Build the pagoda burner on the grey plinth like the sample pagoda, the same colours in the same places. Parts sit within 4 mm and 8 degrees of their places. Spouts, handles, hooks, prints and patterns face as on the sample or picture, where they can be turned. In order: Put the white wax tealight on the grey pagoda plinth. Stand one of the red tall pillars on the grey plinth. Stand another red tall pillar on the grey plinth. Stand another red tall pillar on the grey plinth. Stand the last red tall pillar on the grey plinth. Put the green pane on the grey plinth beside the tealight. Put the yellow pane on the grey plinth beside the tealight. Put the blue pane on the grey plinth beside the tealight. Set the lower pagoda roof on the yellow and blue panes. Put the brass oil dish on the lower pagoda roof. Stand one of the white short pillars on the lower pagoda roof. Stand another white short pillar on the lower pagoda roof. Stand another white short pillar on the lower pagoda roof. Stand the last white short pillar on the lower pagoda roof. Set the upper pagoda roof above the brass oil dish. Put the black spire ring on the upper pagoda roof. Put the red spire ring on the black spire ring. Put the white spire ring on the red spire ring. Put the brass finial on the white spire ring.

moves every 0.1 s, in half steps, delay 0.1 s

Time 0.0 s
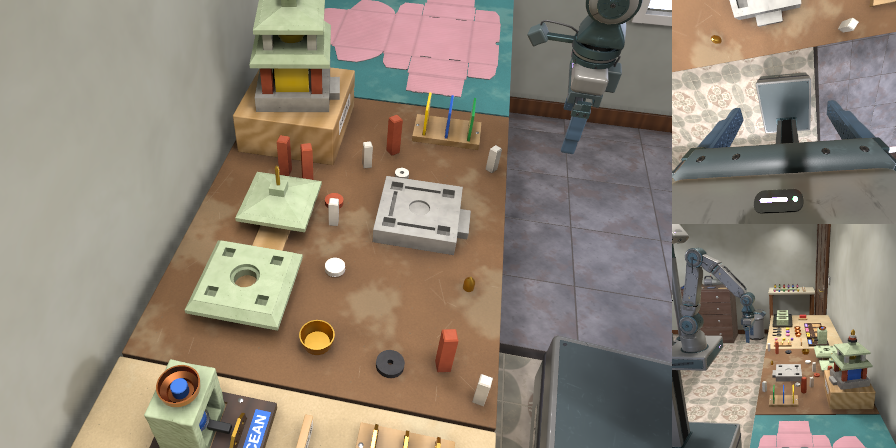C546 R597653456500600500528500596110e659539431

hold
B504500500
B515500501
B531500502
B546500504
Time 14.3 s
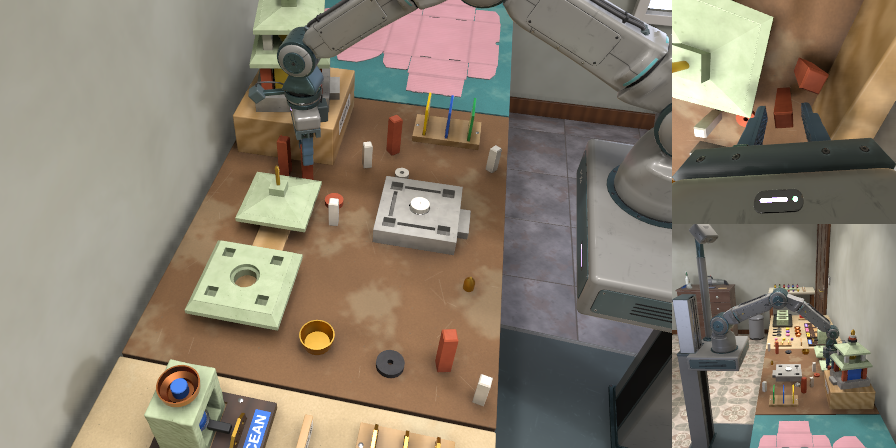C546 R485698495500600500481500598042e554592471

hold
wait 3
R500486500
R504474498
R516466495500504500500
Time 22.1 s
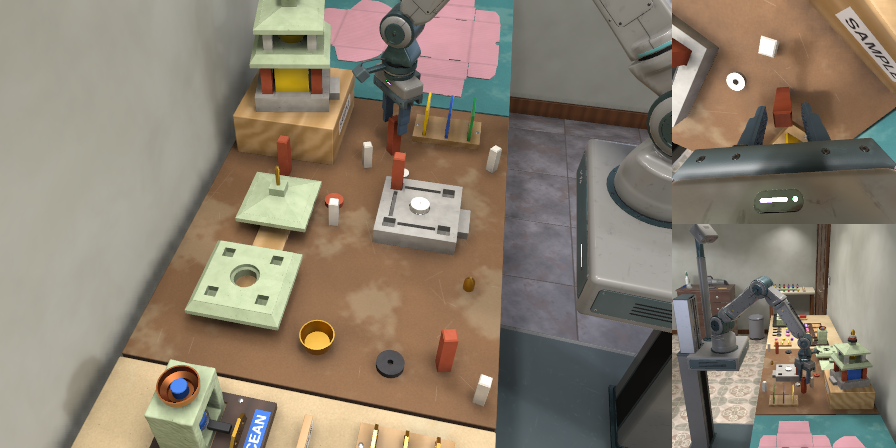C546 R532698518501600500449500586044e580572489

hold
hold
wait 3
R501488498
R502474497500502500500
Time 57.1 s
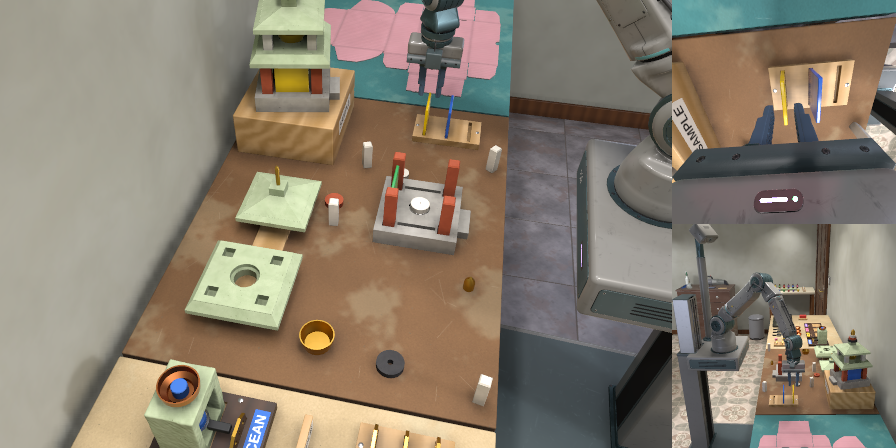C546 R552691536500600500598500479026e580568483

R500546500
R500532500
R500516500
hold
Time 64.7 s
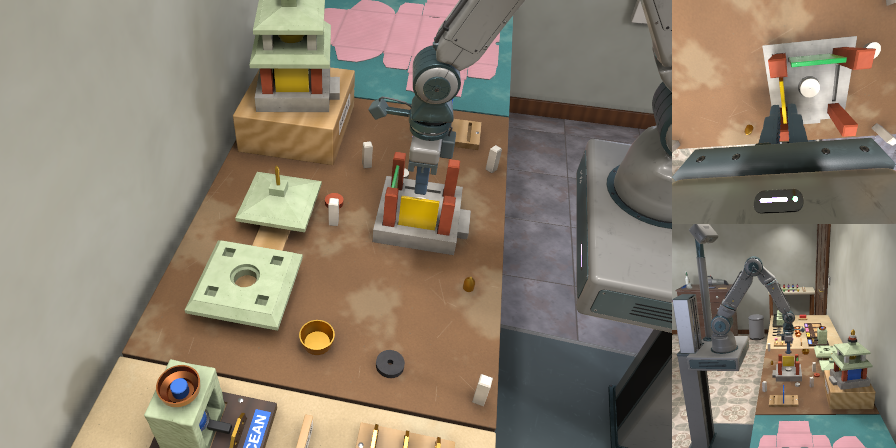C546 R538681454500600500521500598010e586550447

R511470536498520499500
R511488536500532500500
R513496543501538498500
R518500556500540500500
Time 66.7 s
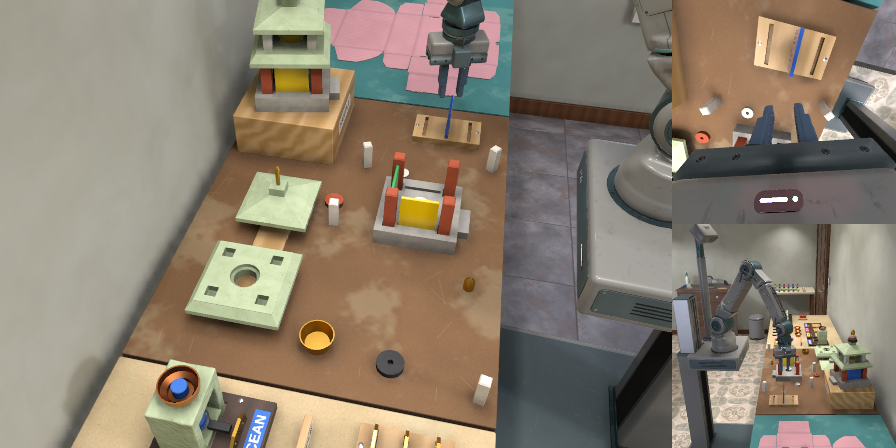C546 R560678520501600500600499505026e591554471

R515506547500536500500
R510516533500528500500
R510532530
R508542526
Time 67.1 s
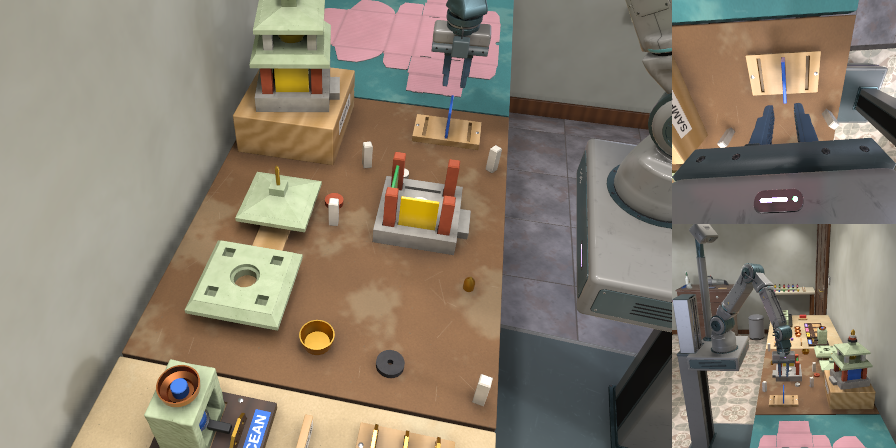C546 R563680530500600499598500480026e589557476

R503542515
R501528506
hold
R500502500
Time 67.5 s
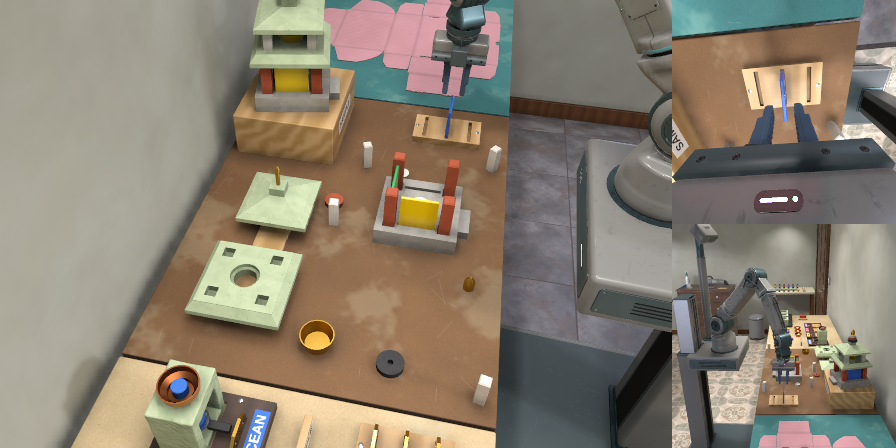C546 R564688534500600499598499479026e586562482

hold
hold
R500510500
R500524500
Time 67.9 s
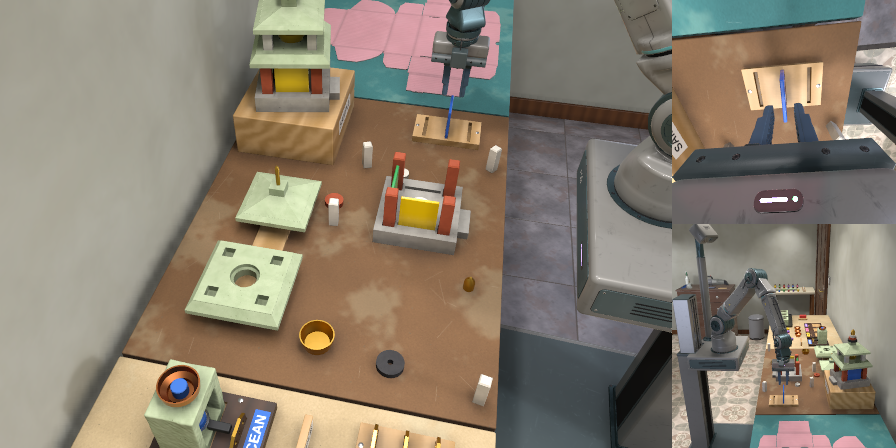C546 R564688534500600499598500479026e586562482

R500540500
R500548500
R500544500
R500532500
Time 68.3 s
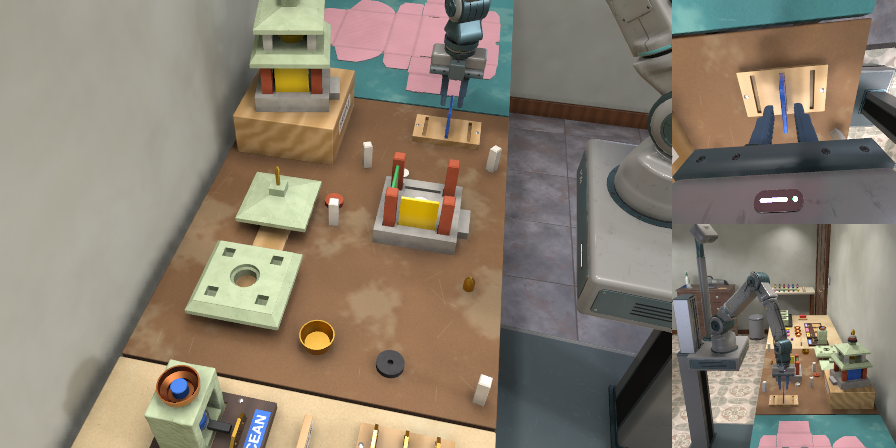C546 R564696534500600499598499479026e584566485

R500516500
R501506498
hold
R500500500500500500475
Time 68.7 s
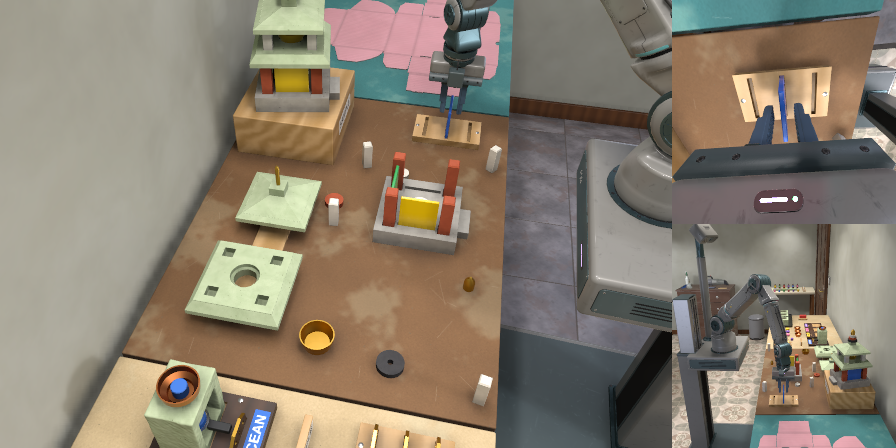C546 R564699533500600499598500479026e583569487

hold
hold
hold
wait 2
R500488500
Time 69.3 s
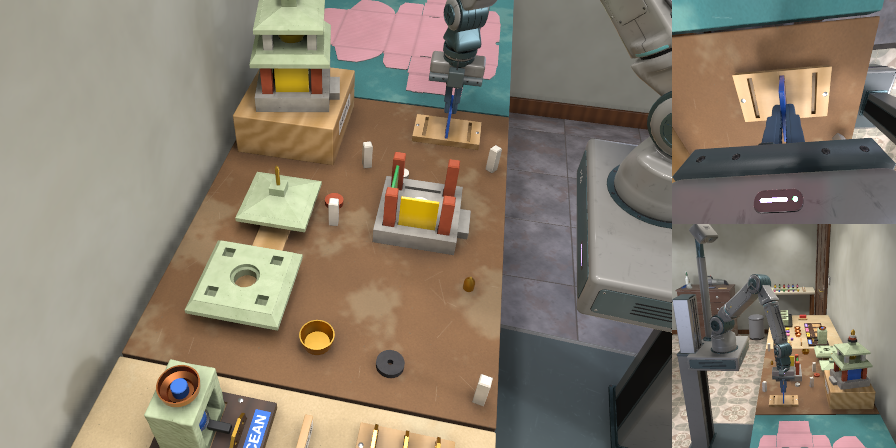C546 R564699534500600499598500479005e583569487

R500472497
R496454492
R495446484500498500500
R493456482500488500500
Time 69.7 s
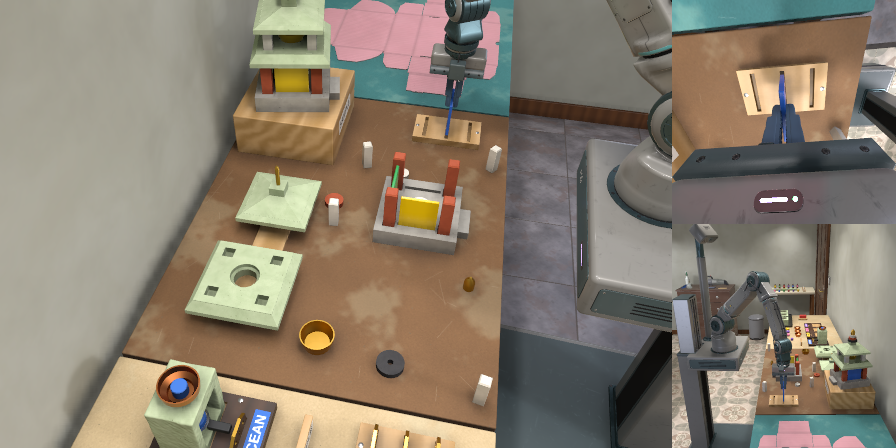C546 R564693533500600499598500479005e584566485

R493472480500478500500
R490480470500468500500
R486478459500462500500
R482476451500460500500
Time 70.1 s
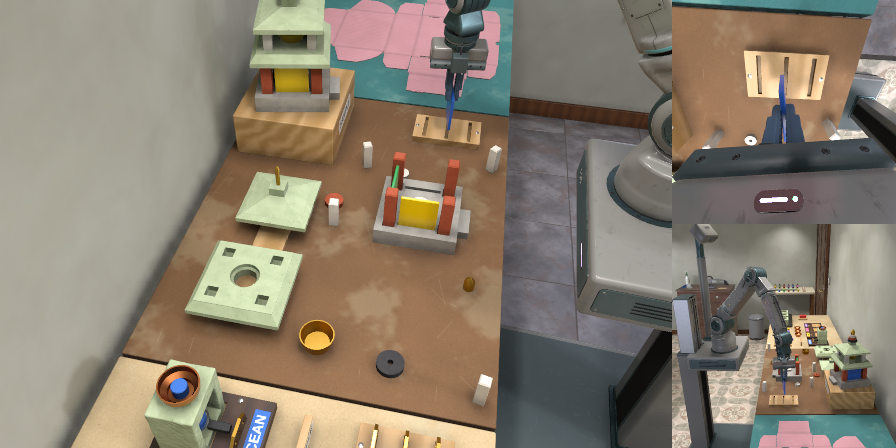C546 R562687527500600500600500496005e587560480

R482476448500460500500
R482476451500460500500
R483474449500460500500
R483474449498460499500
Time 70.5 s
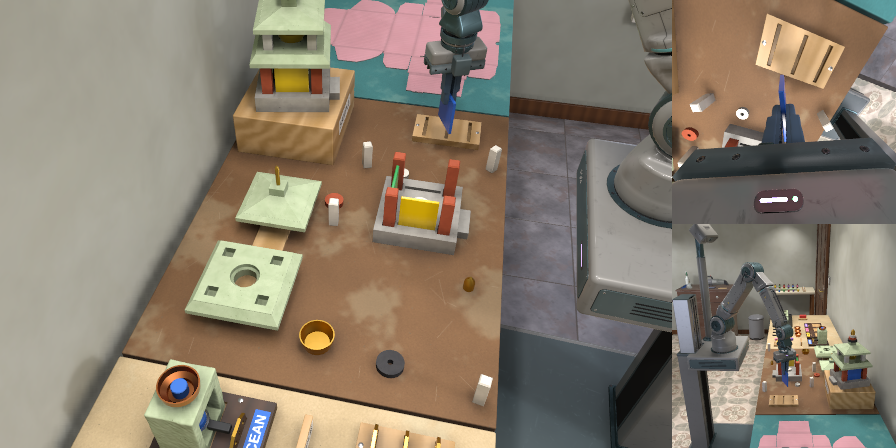C546 R558682517500600500597500524005e590555473

R482474448498460499500
R482476448500460500500
R483476449500460500500
R482474451500460500500
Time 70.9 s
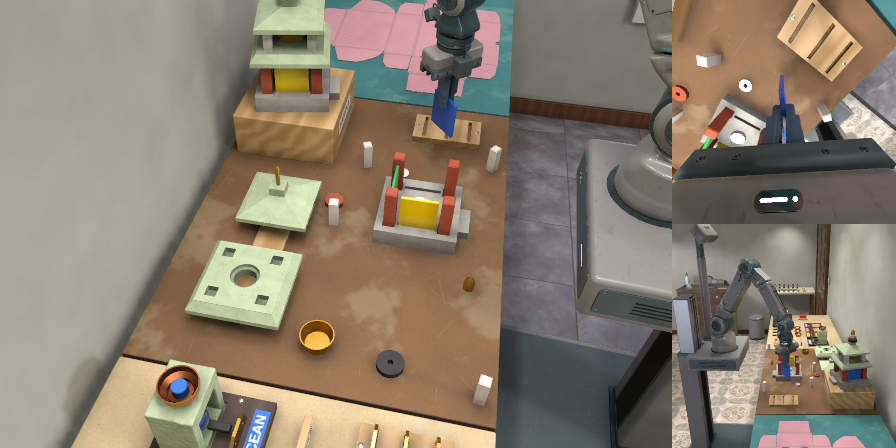C546 R555677507500600500586500551005e593551467

R482476451498460499500
R480476450500460500500
R482476448500460500500
R483474449500460500500
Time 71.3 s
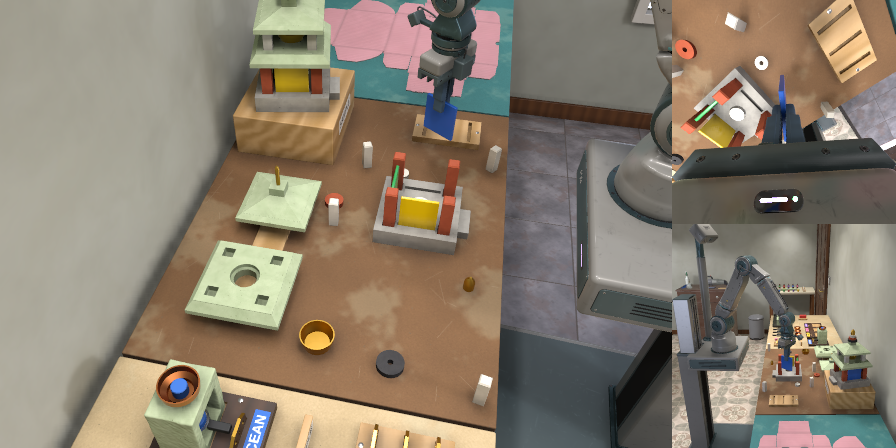C546 R551672497501600500568499573005e596548462

R483476449498460499500
R484480455500462500500
R485486461499462502500
R489490469499460502500
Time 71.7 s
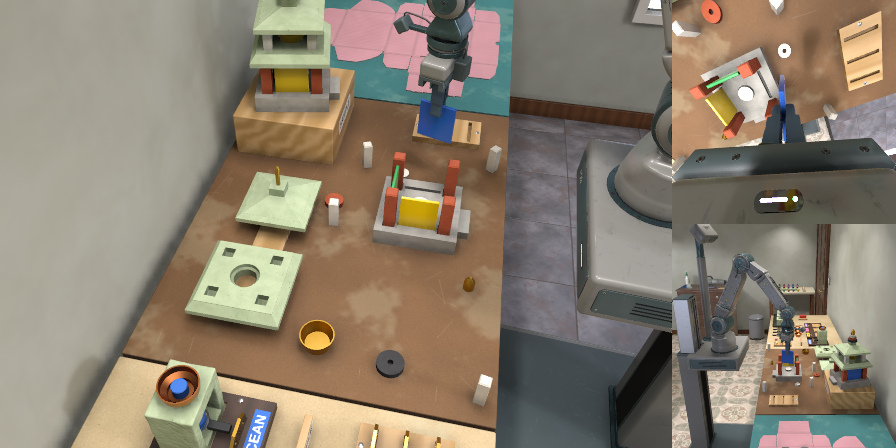C546 R547668487501600501546499589005e599545457

R491498473498462499500
R491504476500470500500
R491514476500482500500
R491540473500492500500
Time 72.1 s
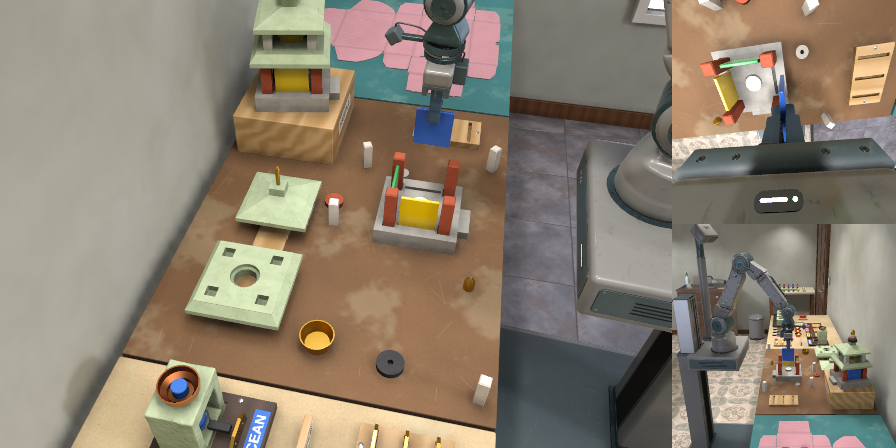C546 R545668482500600500524500597005e599545456

R491566473
R493584482
R498586493
R500568500
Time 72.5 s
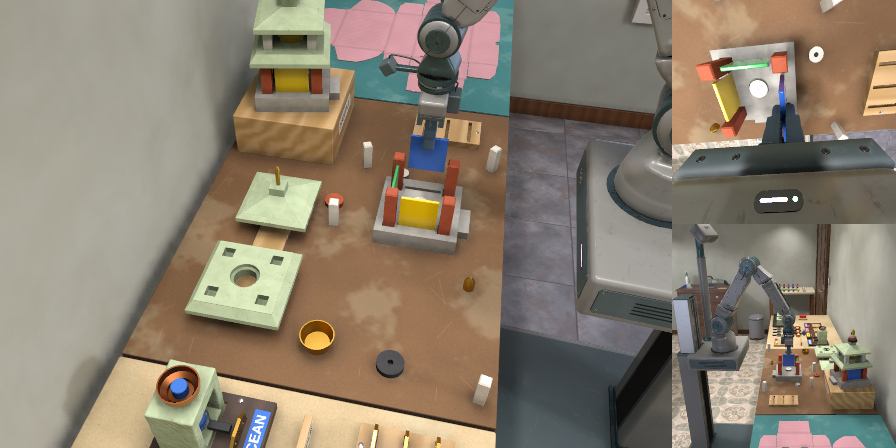C546 R544681477501600500522500598005e591549458

R500544500
R500518500
R503506500
hold
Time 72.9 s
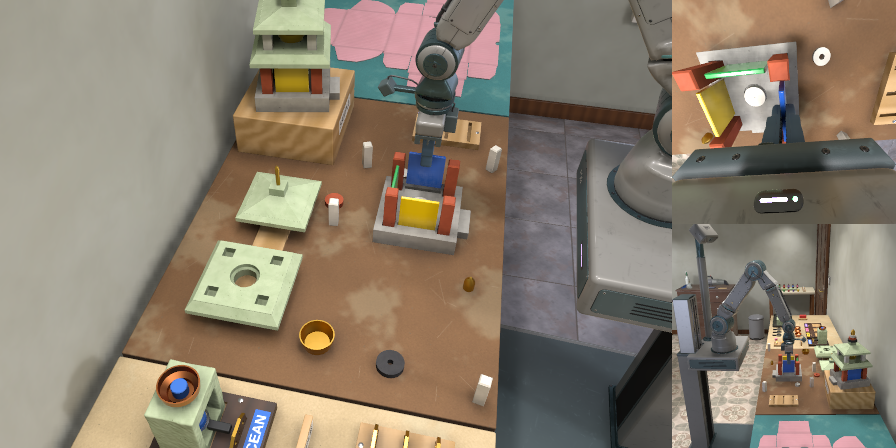C546 R543689477501600500522500598005e584554461

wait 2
R499502502
R499506502
R500510500
R500510500
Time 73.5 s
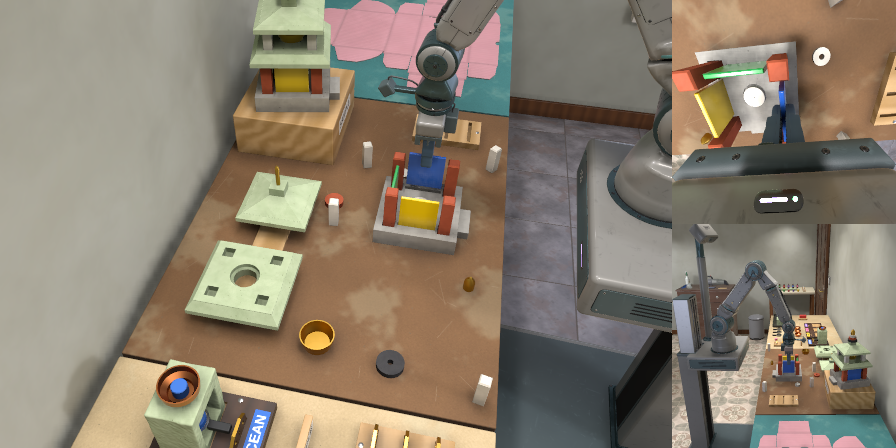C546 R544690478501600500522500598005e583555462

R500510500
R500510500
R500510500
R500510500
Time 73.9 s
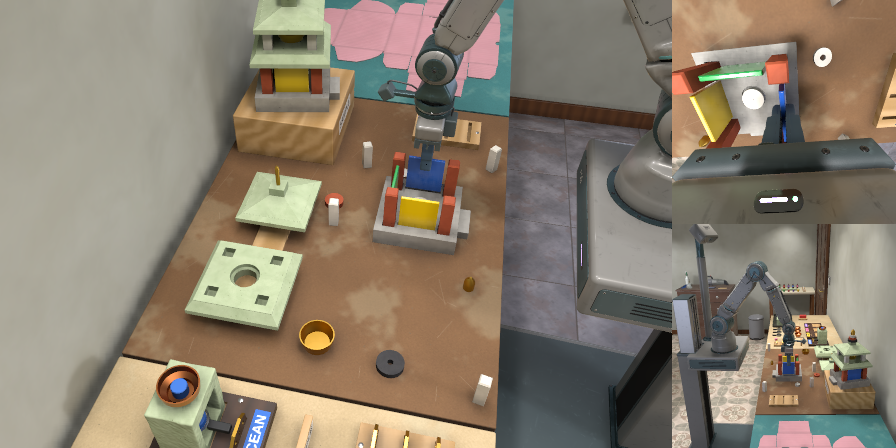C546 R544692478501600500522500598005e582556462

R500510500
R500510500
R500508500
hold
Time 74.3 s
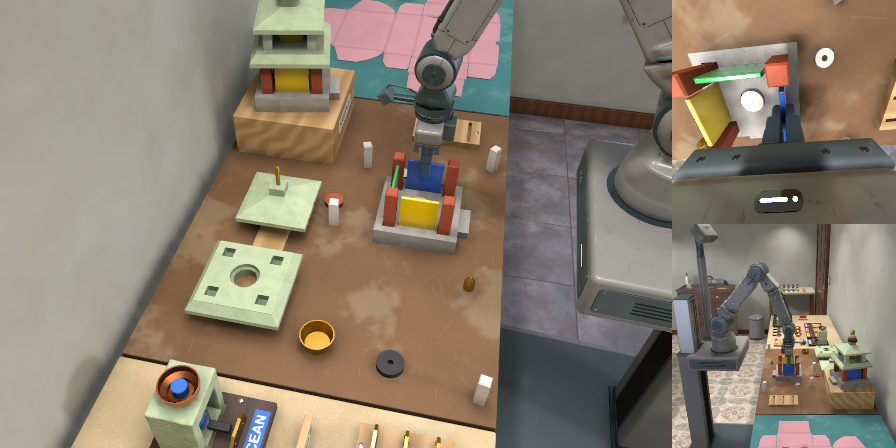C546 R543694477501600500522500598005e580557463

hold
R500500500500498500510
R500500500500498500505
R500500500500500500500
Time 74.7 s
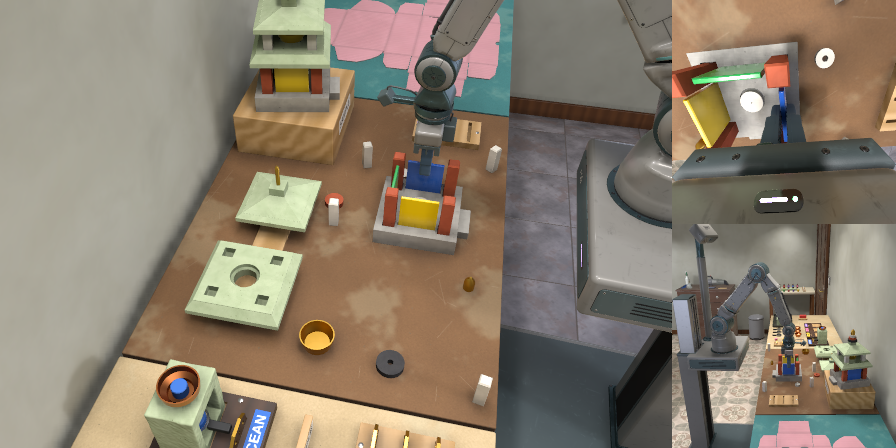C546 R543694477501600500521500598015e580557463

hold
hold
R500490500
R500478500
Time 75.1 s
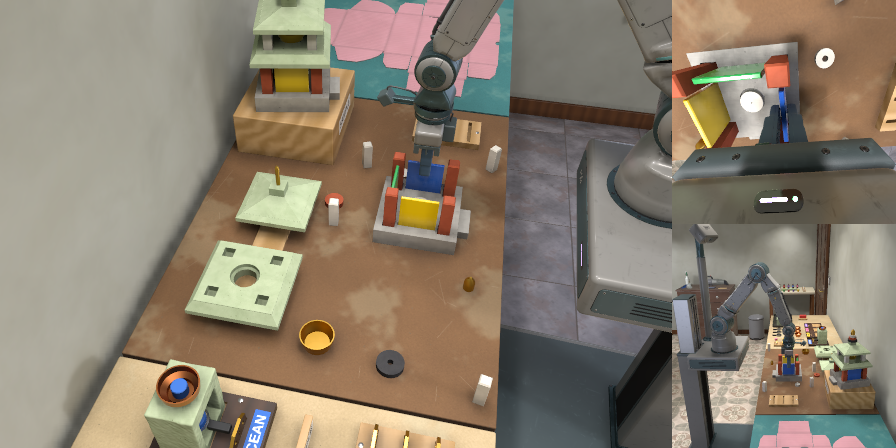C546 R543694477501600500521500598010e580557463

R501460498
R502450501
R502454501
R500468500
